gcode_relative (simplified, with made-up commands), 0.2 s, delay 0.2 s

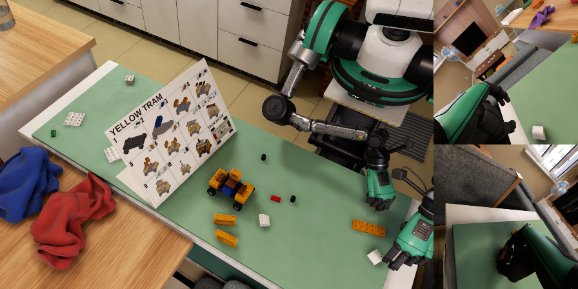R 368 170 29, 0 0 -100, 72 69 0, 14, tips 15 25 124, 15 66 125, 7 44 68, -10 40 60, -21 39 55. L 582 235 163, 0 -1 -100, -100 6 0, 39, tips 15 -20 125, 24 -74 126, 6 -74 126, -10 -40 66, -21 -39 59. Base. Camera 1104 48 1017, -52 -34 -78, -54 84 0

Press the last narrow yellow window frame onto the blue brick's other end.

T1 G91 G1 X0.2 Y0.2 Z7.8 A0.0 B0.0 C0.0 S0.4
T1 M100 (middle) 0.0 0.0 -0.9
T1 M100 (little) -0.3 0.8 -1.0
T2 G91 G1 X0.0 Y0.0 Z0.0 A0.0 B0.0 C0.0 S39.1
